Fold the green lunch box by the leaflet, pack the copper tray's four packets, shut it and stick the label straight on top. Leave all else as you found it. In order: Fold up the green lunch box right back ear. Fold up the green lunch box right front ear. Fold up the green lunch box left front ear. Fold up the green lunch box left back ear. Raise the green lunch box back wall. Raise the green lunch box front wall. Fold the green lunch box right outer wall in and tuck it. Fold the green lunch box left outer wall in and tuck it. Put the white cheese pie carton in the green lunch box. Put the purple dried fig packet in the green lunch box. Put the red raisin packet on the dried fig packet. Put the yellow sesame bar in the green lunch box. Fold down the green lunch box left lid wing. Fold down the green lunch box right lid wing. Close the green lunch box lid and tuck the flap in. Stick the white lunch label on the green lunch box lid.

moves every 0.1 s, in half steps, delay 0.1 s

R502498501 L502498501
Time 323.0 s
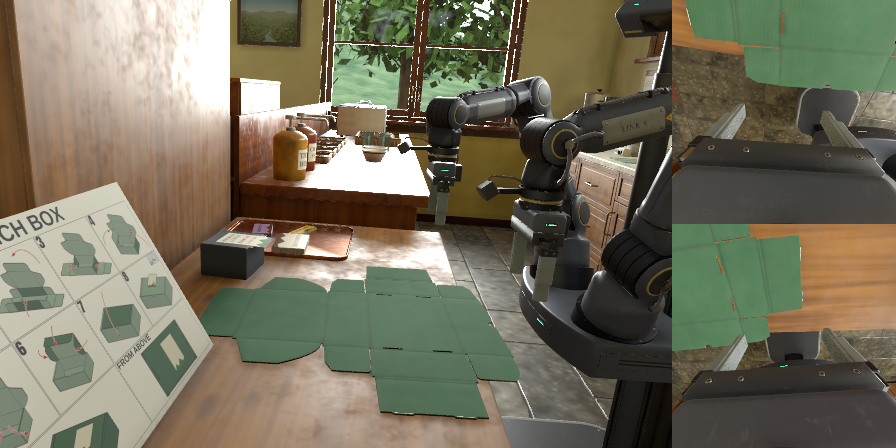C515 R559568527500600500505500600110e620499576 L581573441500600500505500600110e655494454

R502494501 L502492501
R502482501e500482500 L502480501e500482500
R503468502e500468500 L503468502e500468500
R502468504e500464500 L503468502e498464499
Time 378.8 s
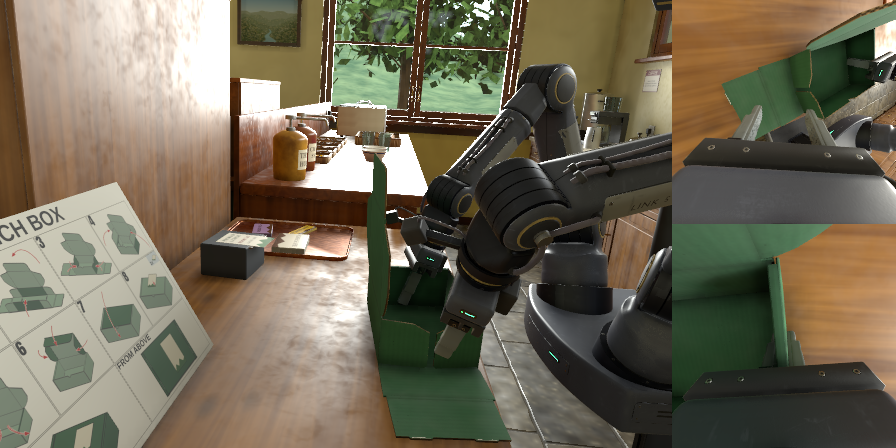C515 R537602485468595499499500600009e606494514 L540574396493588547529456585062e619504381

L505526463464462474500
L504546472462466478500
L504568483462474485500
L502584497465486491500
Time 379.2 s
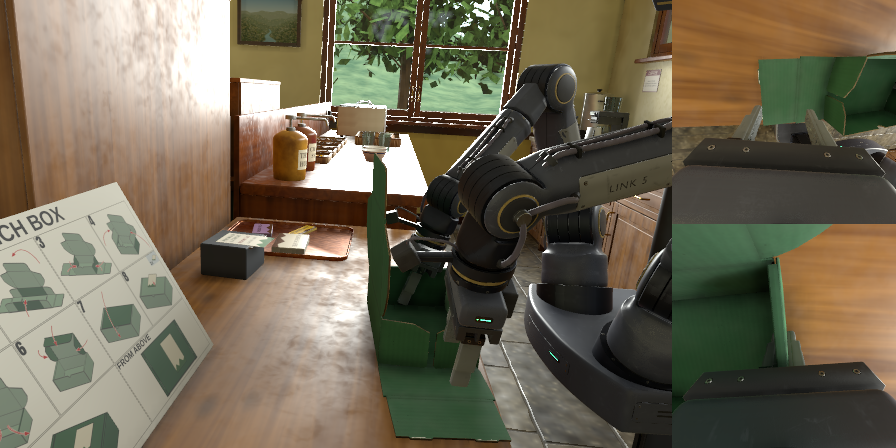C515 R537602485468595499499500600009e606494514 L540584389499598521501479598062e615502384

L503586507472494496500
L502558508483498501500
L502518504
hold
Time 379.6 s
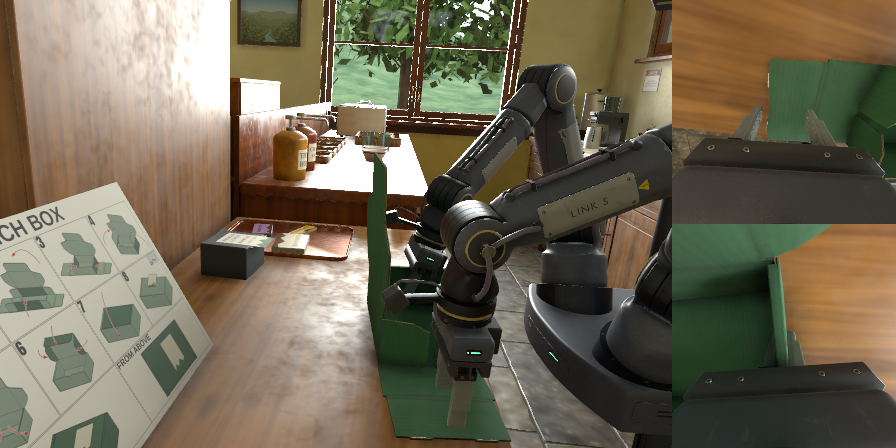C515 R537602485468595499499500600009e606494514 L540597390500600508498492600062e611503385

hold
R499514502 L503518502501502498500e493512488
R499518502 L506538502
L506540502
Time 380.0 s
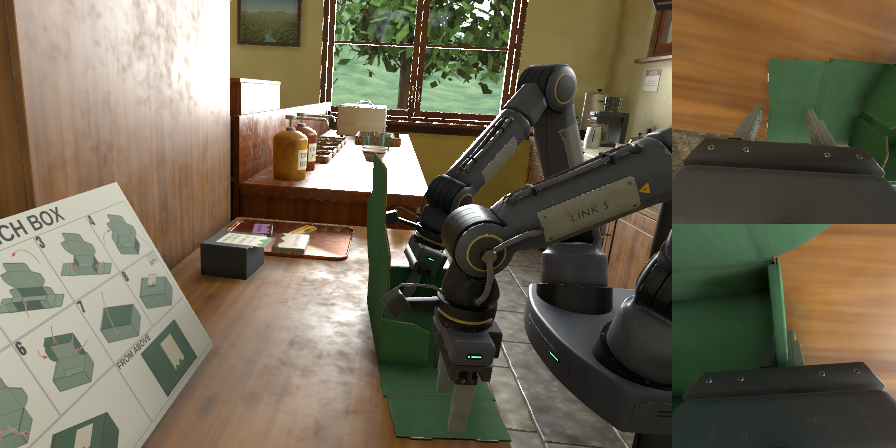C515 R537602485468595499499500600009e606494514 L541600390500600508499492600062e610505383

L505528503
L503512507
L501504510
L501502517
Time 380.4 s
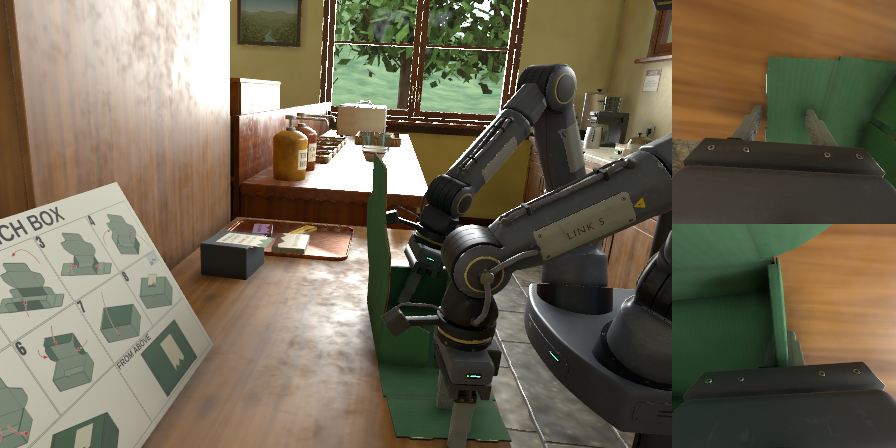C515 R537602485468595499499500600009e606494514 L541604390500600507499493600063e609506383

L501502520
L501502517
L500500512
L501488510
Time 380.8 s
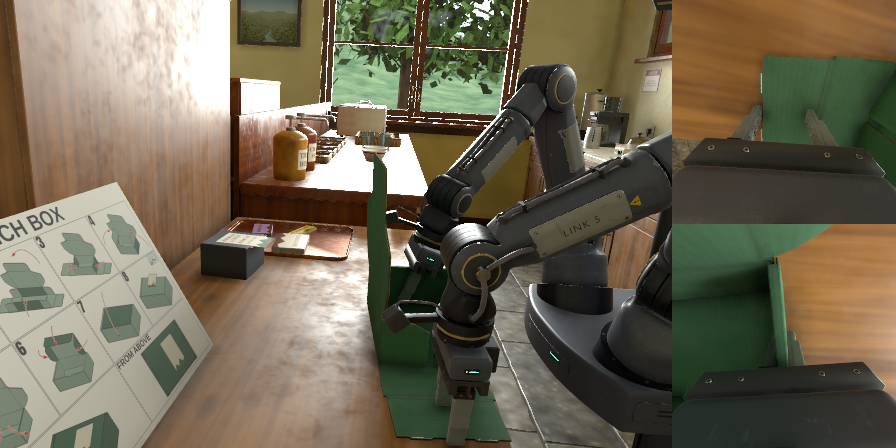C515 R537602485469595500499500600009e606494514 L541604392500600507499493600063e608506384

L501474510
L501458517
R499518502498500506500 L500452522
L500450529512500500500
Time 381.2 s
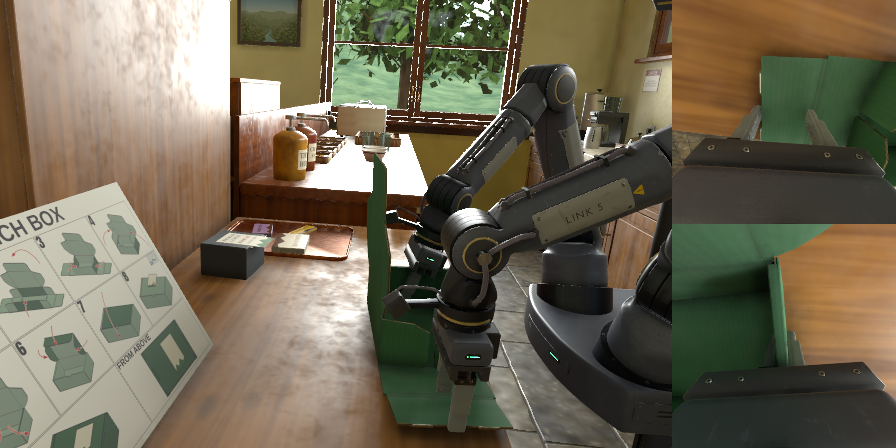C515 R537602485469595499499500600009e606494515 L541597393500600507499493600063e611503386

L500454536519500500500
L501472539529500500500
L501494539533502500460
L501506532526502500460
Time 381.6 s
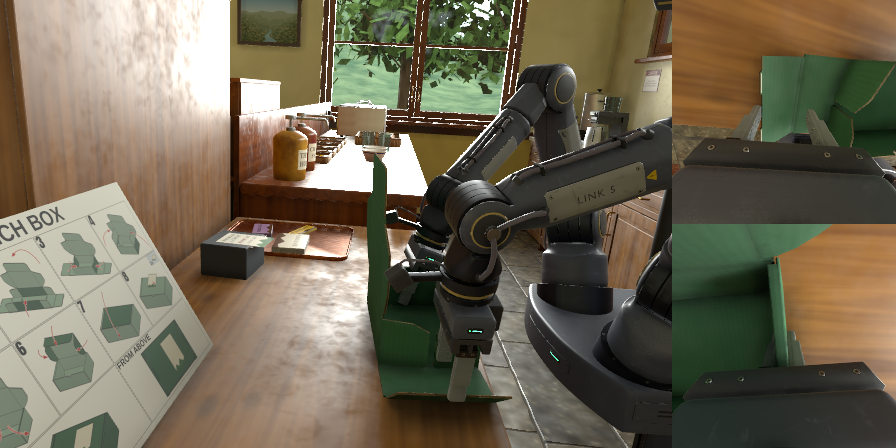C515 R537602486469595500499500600009e606494515 L541590397499598521498479598065e613503385

L500508529514502500460
R498518496
L502512530511502498460
L501520532513502499460
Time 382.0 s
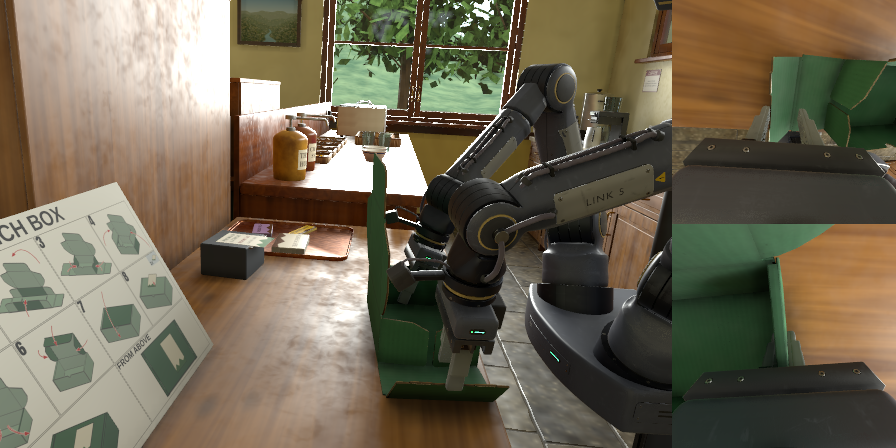C515 R537602486469595500499500600009e606494515 L541588396499597522498478597027e614502385

hold
L502528530
hold
hold
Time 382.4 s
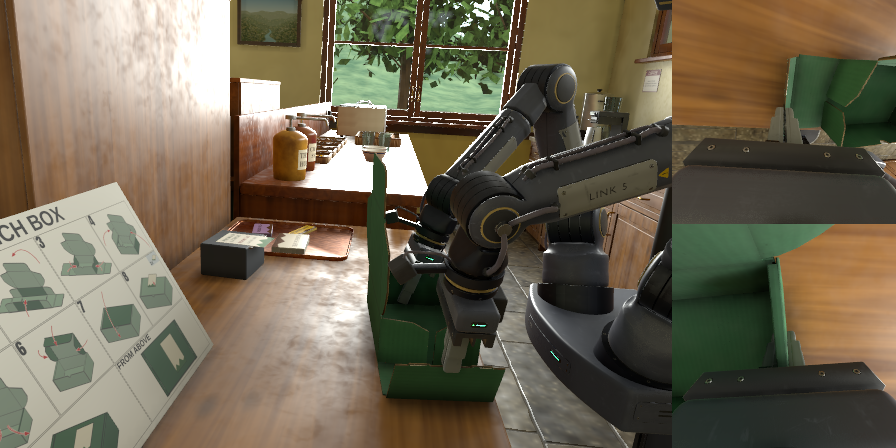C515 R537602486469595500499500600009e605494515 L541586398498597524499476597001e614502385

hold
hold
L502516511
L502496501507502497540
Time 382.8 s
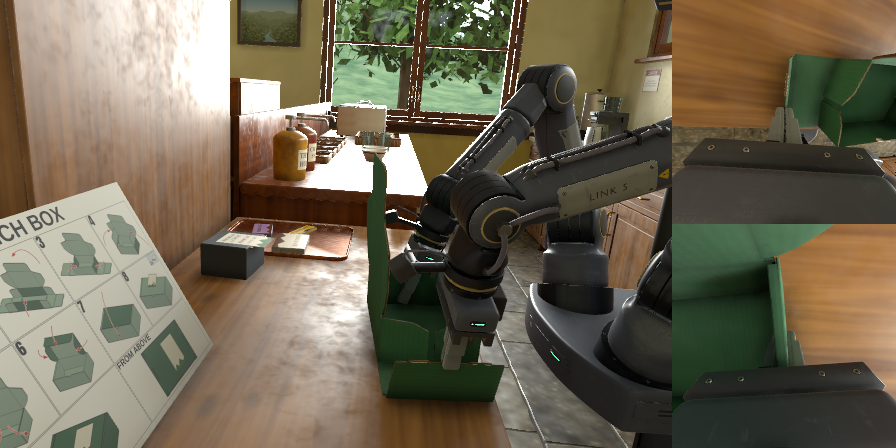C515 R537602486469595500499500600009e606494515 L541586398499596526499474596000e615502385

L501488484516500498540
L501486469526500500540
L501492462538500501540e498534456
L500498467545500501540e492546447
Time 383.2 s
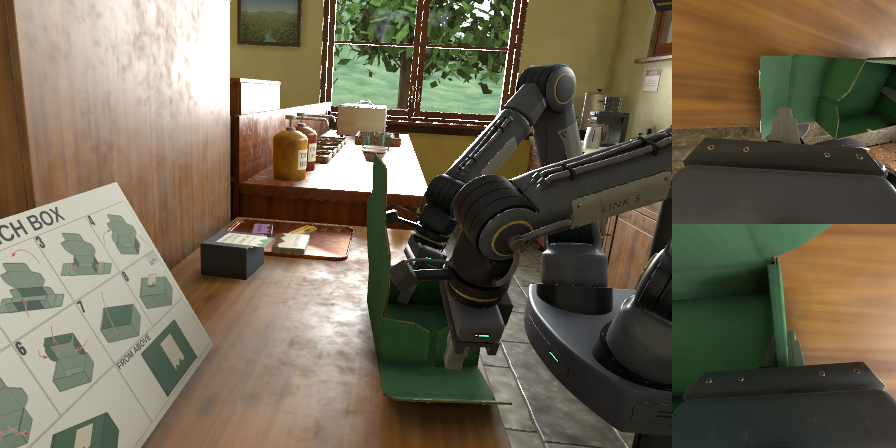C515 R537602486469595500499500600009e606494515 L541584393500590543499457590009e614506380

L501500469547500502540e490554446
L500498474542500501527
L501498484528500501500
L501500496
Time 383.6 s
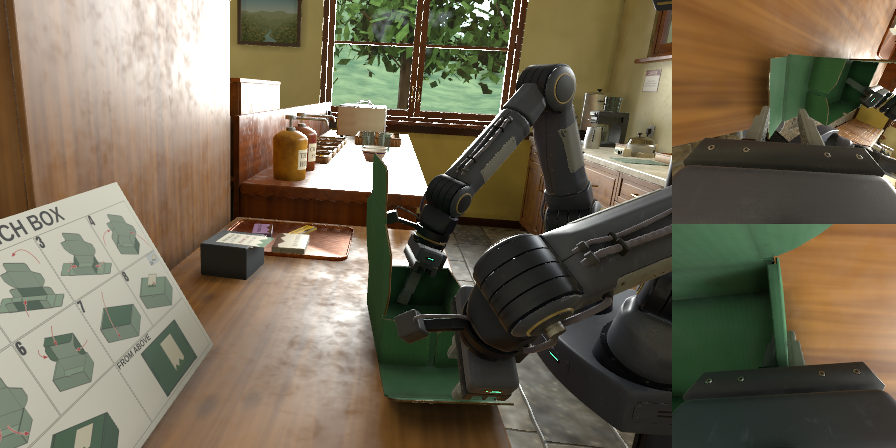C515 R537602486469595499498500600009e606494515 L541584387499574567499433574050e613516371

hold
hold
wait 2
L503520507510500499492
L504538512520498499500
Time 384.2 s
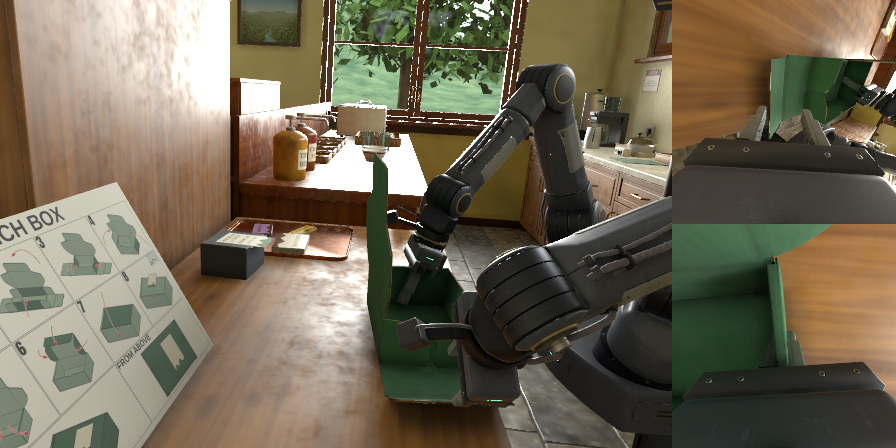C515 R537602486469595499498500600009e606494515 L541584387499574568500432574050e612518369

L504544519517498499500
L503538528508500498500
L503534535
L501528534497500501500
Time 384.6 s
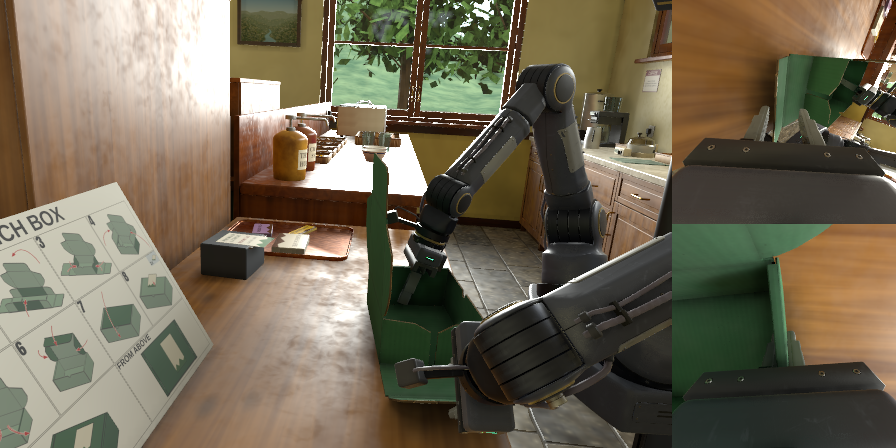C515 R537602486469595499498500600009e606494515 L542594393500566575498425566042e611522367

L500516522
hold
hold
L502498501500500500460
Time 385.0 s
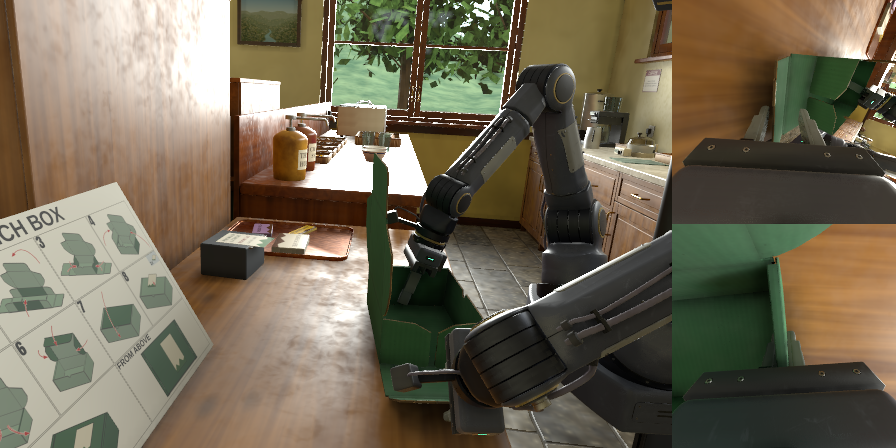C515 R537602486469595499498500600009e606494515 L542596395499567574499426567042e611522367

L501498503500500500460
L501500503500500500460
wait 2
L502498501500500500467
hold
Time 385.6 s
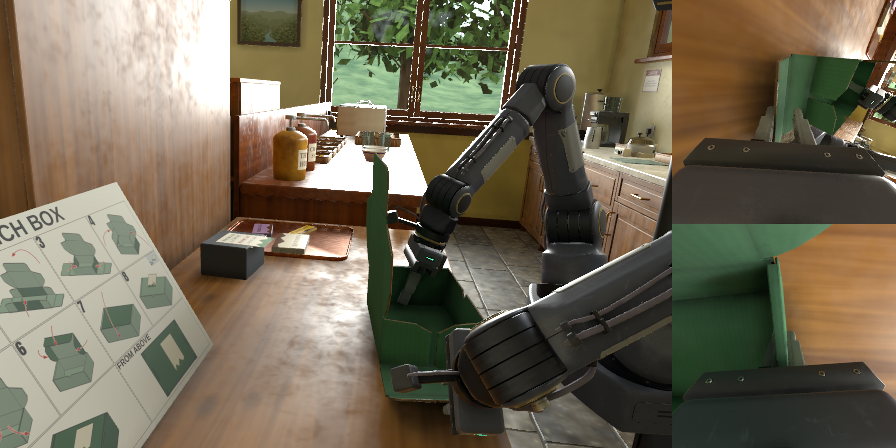C515 R537602486469595499498500600009e606494515 L542596395499567574499426567011e611522367

hold
hold
hold
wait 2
L501478506484500499500
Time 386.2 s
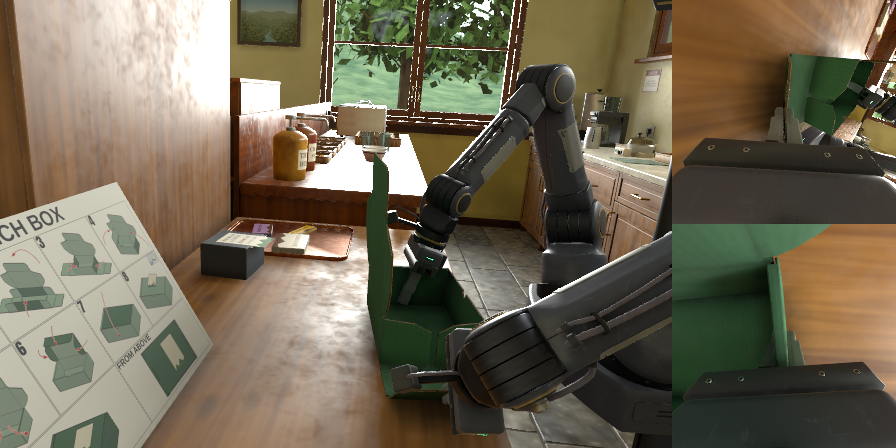C515 R537602486469595499498500600009e606494515 L542596396499567575498425567002e610522367

L500456514468500501500
L502444523460500500500
L502448525464500500500
L502450530467500500500
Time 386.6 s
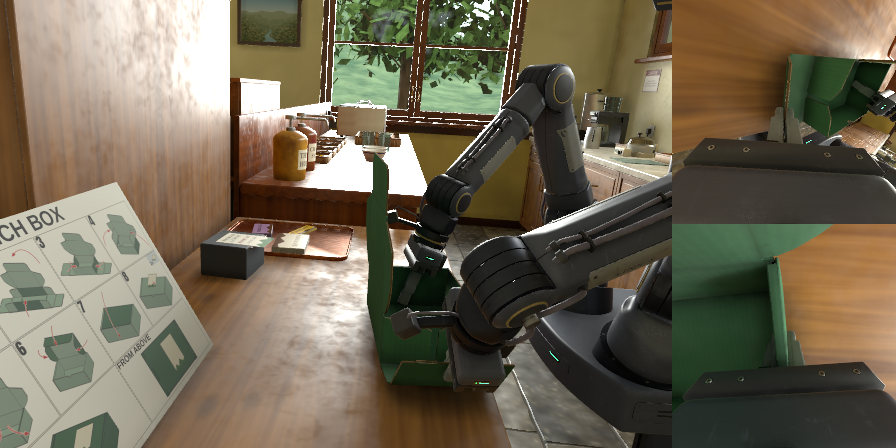C515 R537602486469595498498501600009e606494515 L542587399500584555498445584002e614508377

L500452536467500500500
L499456542466500501500
L501462546467502500500
L499466549468502501500
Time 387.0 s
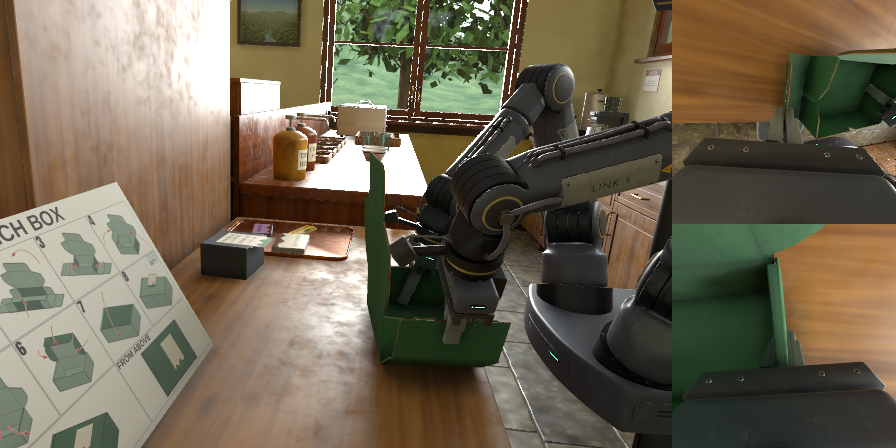C515 R537602486469595499498501600009e606494515 L542578406500595531497469595002e616500387

L499470552467500500500
L500474555466500501500
L500478548471500500538
L501492503502502501500
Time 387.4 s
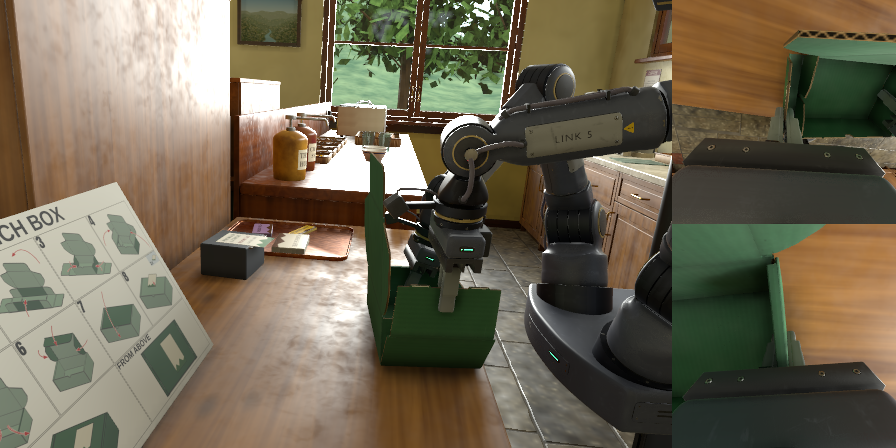C515 R537602486469595499498501600009e606494515 L541572417501600506497494600002e615497394

L503500452532502502500
L503490418544500502500
L501476410538500501487e512518463
L503488404519500500500e501522465
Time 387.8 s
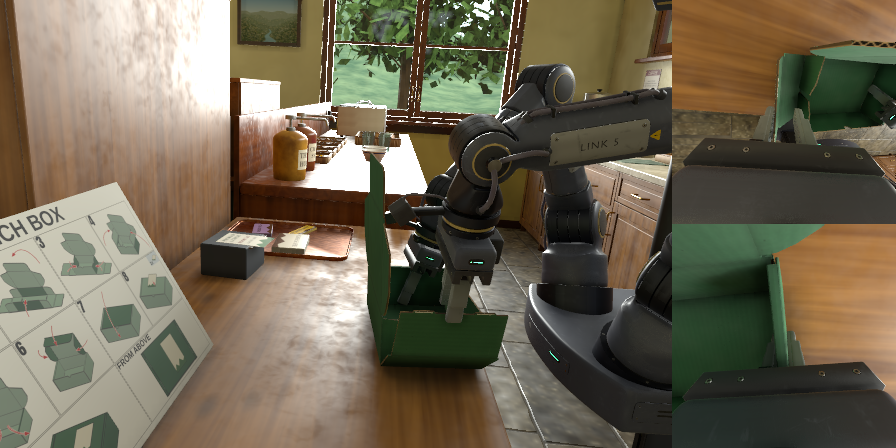C515 R537602486469595499498500600009e606494515 L542570402500595530498470595040e618499388

L504514402500500500500
L504544410490500501500
L503566423488500500500
L502586456494500498500
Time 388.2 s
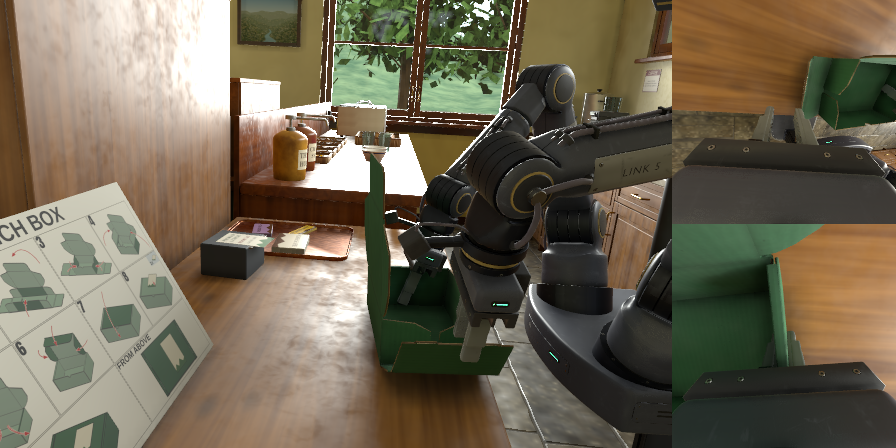C515 R537602486469595499498500600009e606494515 L542578383500596528498472596014e616503383

L501594491504500501500
L500590522519500500500
L500574543531500501500
L499558564542500501500
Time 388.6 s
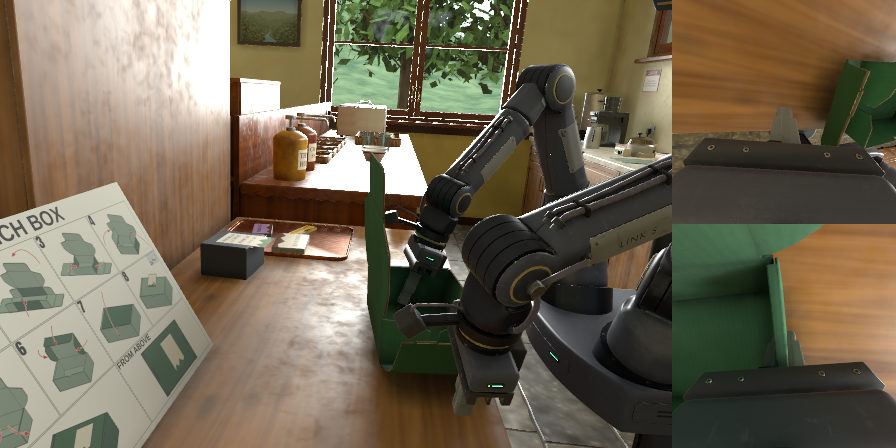C515 R537602486469595499498500600009e606494515 L542596385500592539498461592000e612510377

L500540574546500503500
L501520572535500501500
L501506565523500501500e496520483
L498496558518500502500e498514489
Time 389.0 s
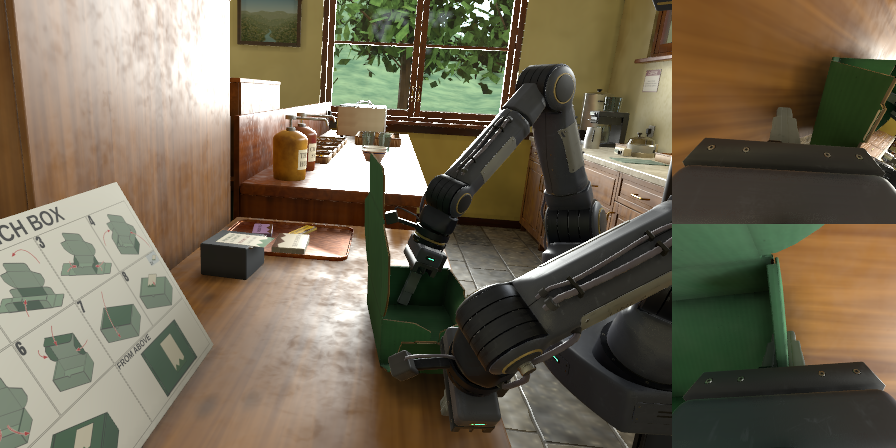C515 R537602486469595499498500600009e606494515 L542602400499579562498438579000e610517371

L499490549518498502530e501510491
L497474546524494504500
L493460541530490510540
L489452543538484515540
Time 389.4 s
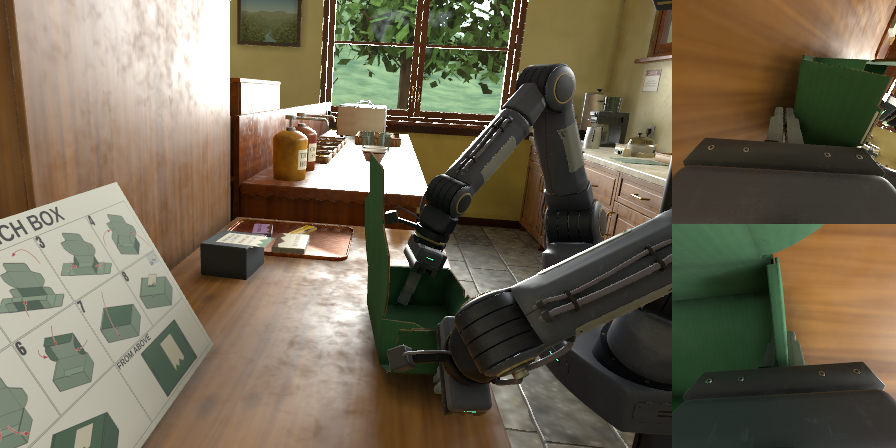C515 R537602486469595499498500600009e606494515 L541597408494567574497426567017e612519369

L486454548539480521540
L489458553524480518529
L497458553504484512500
L499464552482488510500
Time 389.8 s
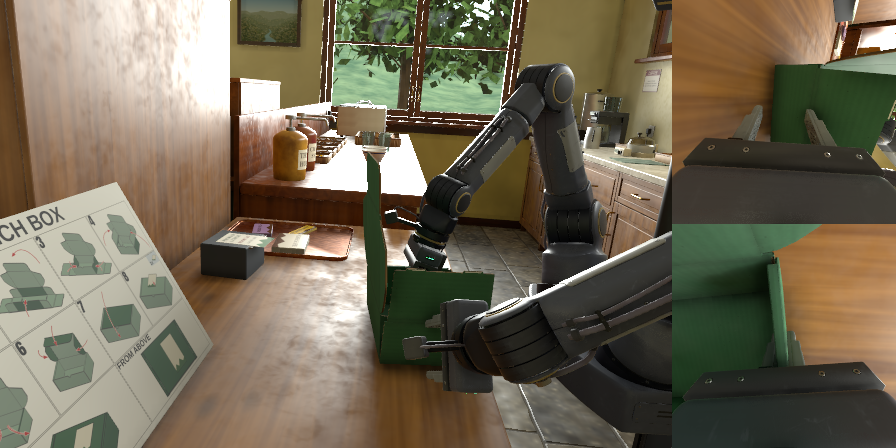C515 R537602486469595498498502600009e605494516 L539588418479552583498415553062e618517368

L499476549463488509500
L499490549450490511500
L503504554444492509500
L503522550441494507500
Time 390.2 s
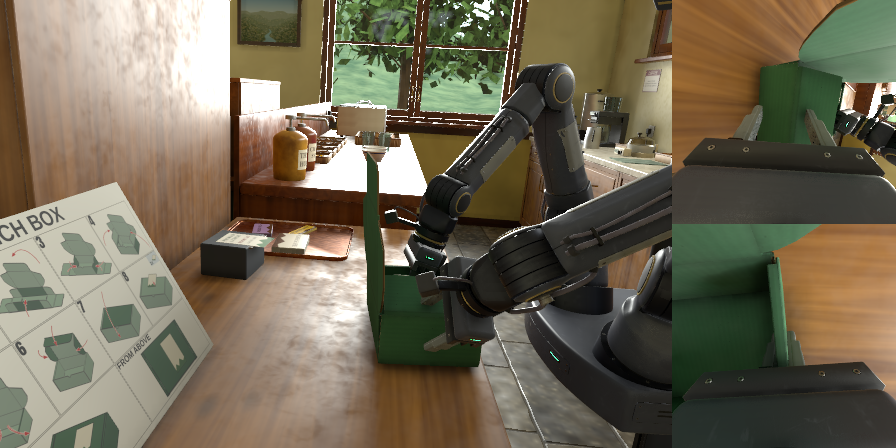C515 R537602486469595500499500600009e606494515 L538586428469574560498436577062e622501383

L501528534437496505500
L501536520437498502500
L501540510438500500500
L499544504441500500500
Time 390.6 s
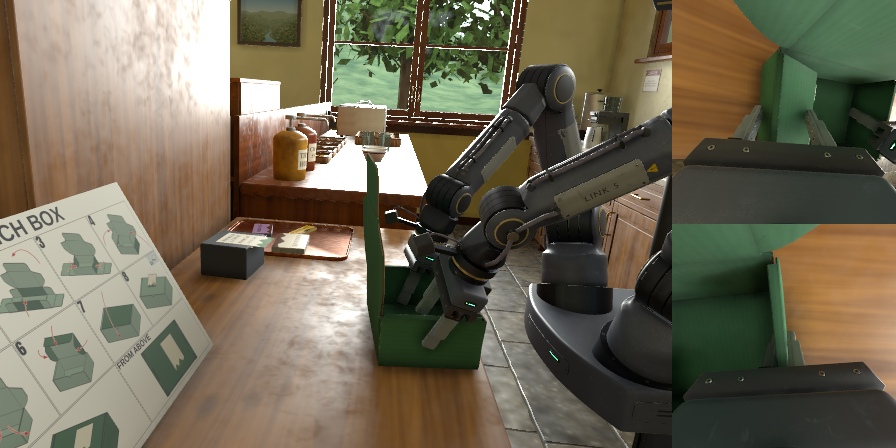C515 R537602486469595499499500600009e606494515 L539593433466591522498475597062e618495396

L498542503448498499500
L499526502466498501500
hold
hold
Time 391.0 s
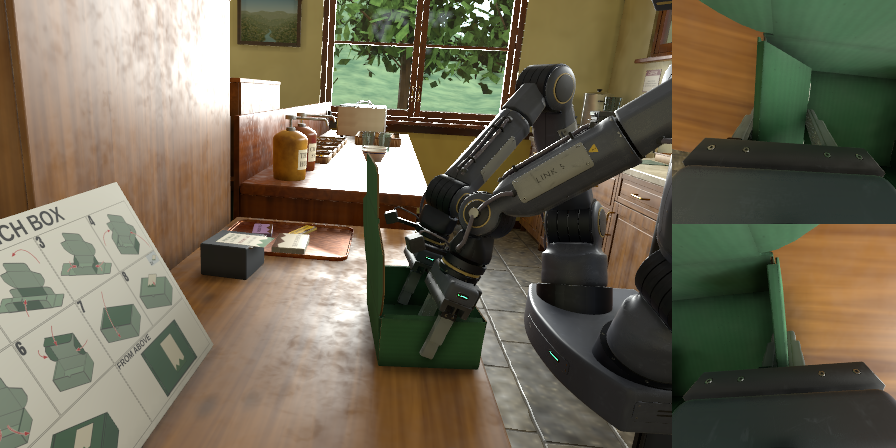C515 R537602486469595499499500600009e606494515 L539598434466594499498500600062e611494402

hold
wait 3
L499500497
hold
hold
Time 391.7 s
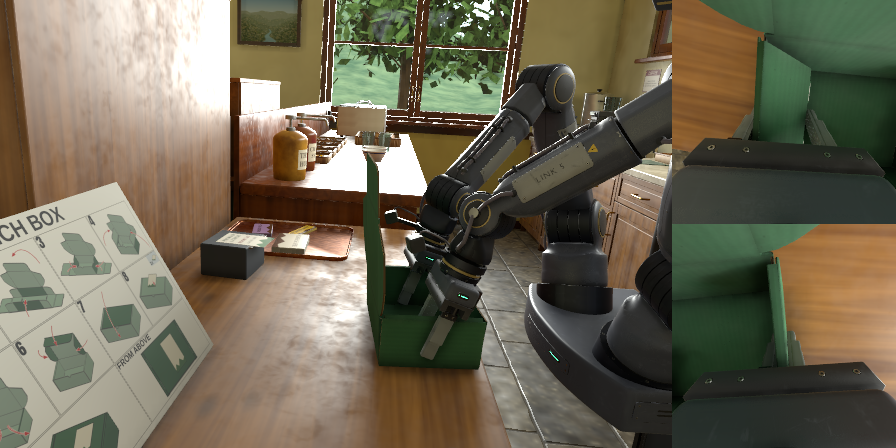C515 R537602486469595499498500600009e606494515 L539599433466594499497500600062e611494402

hold
L497504501500500500490
L497508498500500500490
L497508491498500499490
L499508483
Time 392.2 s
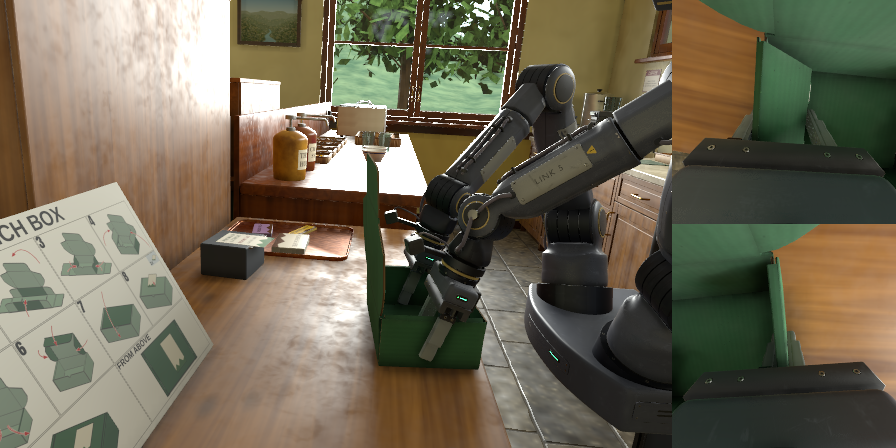C515 R537602486469595499499500600009e606494515 L538600433466594500498500600062e610495402

L499508476
L501504472499498502490
L501504469499498502460
L501504472502500501460
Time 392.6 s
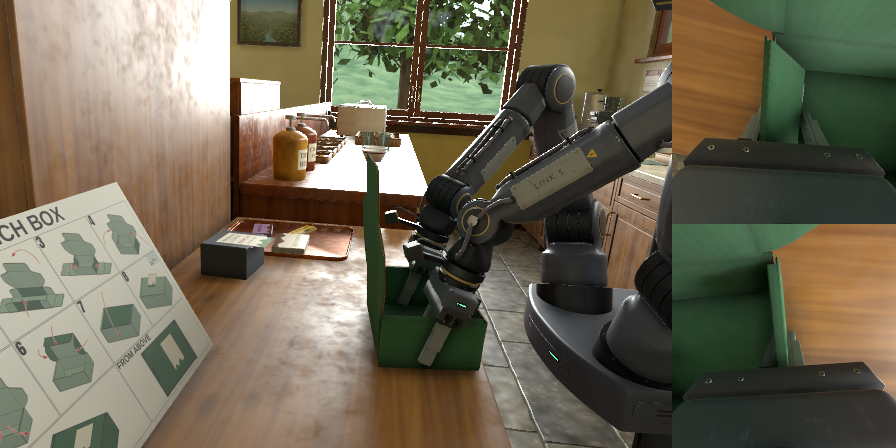C515 R537602485469595499498501600009e605494514 L538601429467594499498501600037e610495401

L502506482502500501490
L502504494501500503484
hold
hold
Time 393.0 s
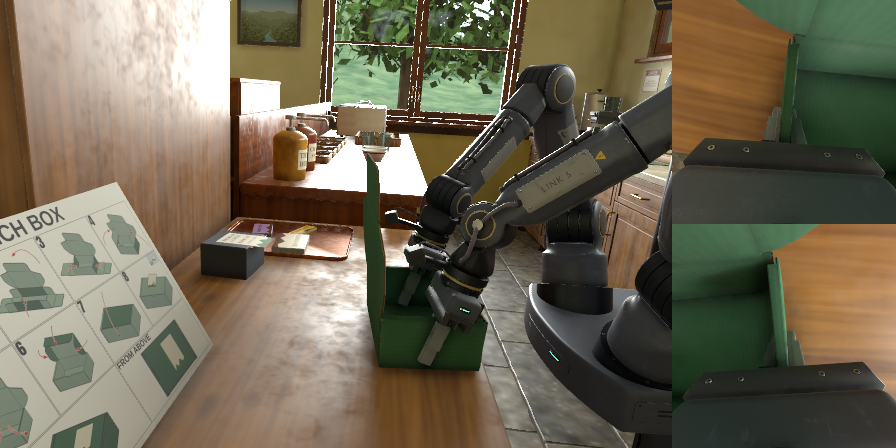C515 R537602485469595499498500600009e605494514 L538601426467594499498500600008e611495400

hold
hold
hold
hold
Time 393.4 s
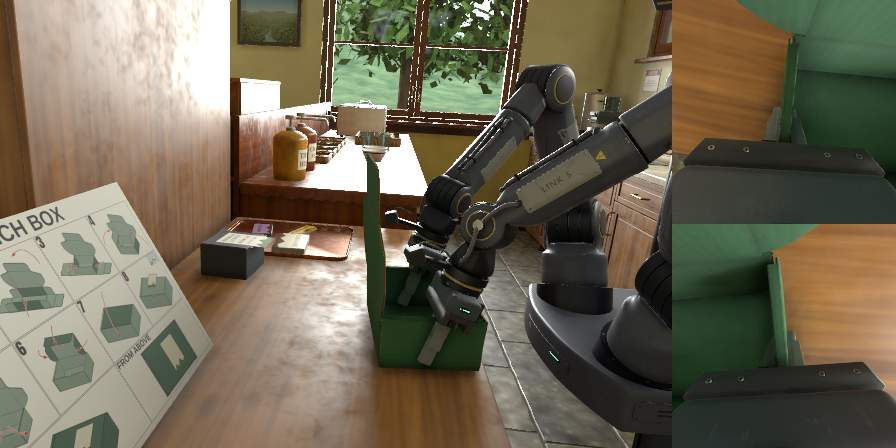C515 R537602485469595499498501600009e606494514 L538601426467594499498500600008e611495400

R498512506500500507517 L501508503502500501509
R500506507 L501514503
R500504507 L502522504e484508495
R498498506 L502528504e479510496
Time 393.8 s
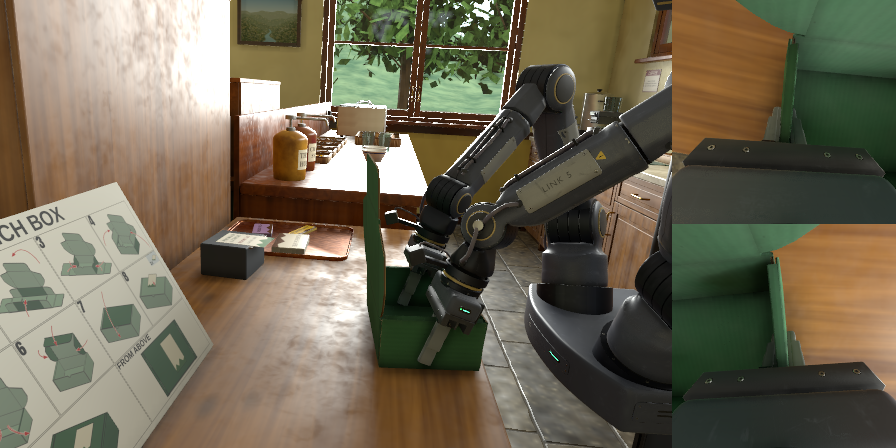C515 R537602485469595499499500600009e606494514 L538601426467594499498500600009e610495400

R497478505 L501534503500500500509e477510499
R498456503 L501538503
R500438500
R498436499 L501534503501498506509
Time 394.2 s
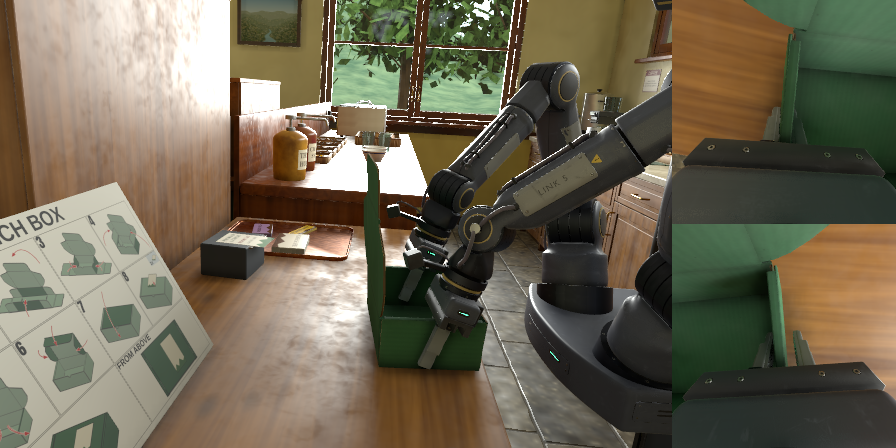C515 R537596486466594499499500600026e610491517 L538603426469595499498500600010e609496399

R498440499 L499532502
R499440502
R499438502 L499526502
R500442500 L499520502
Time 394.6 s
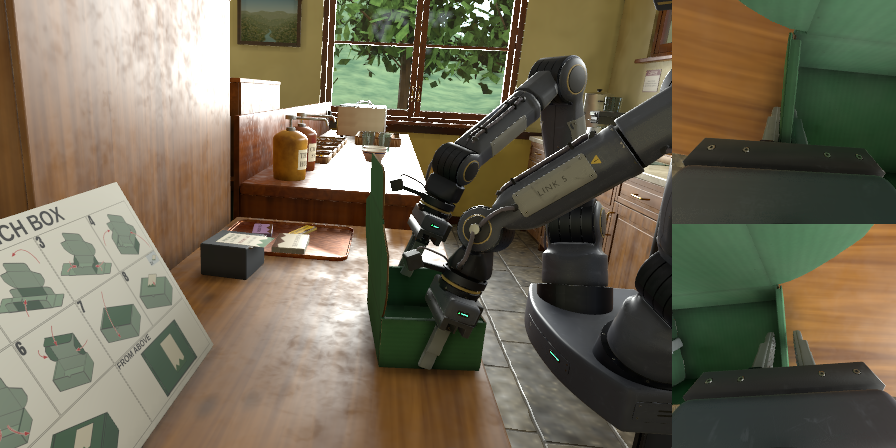C515 R537583486466594499498500600026e615488523 L538603426469595499498500600010e609496399

R500464500
hold
hold
hold
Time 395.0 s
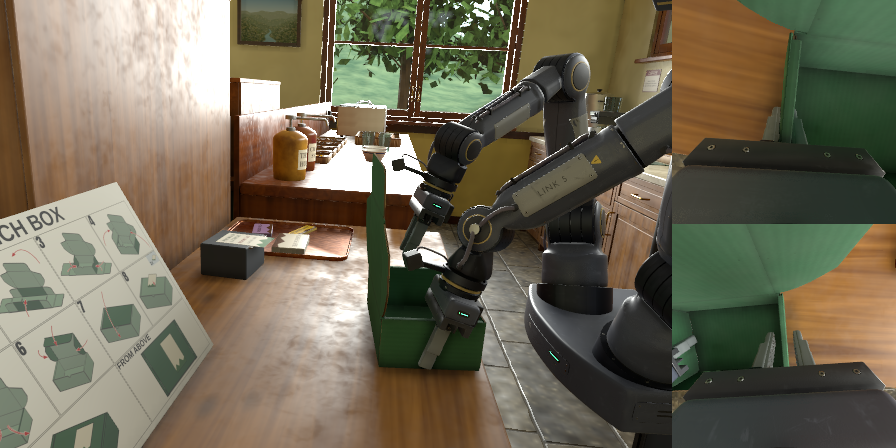C515 R537577485466594499498500600026e617488524 L538603426469595499498500600010e609496399

hold
hold
R500500500
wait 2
R499500502
hold
R500500507500498500540 L499518502500500507516
R494504542502488497540 L499512502
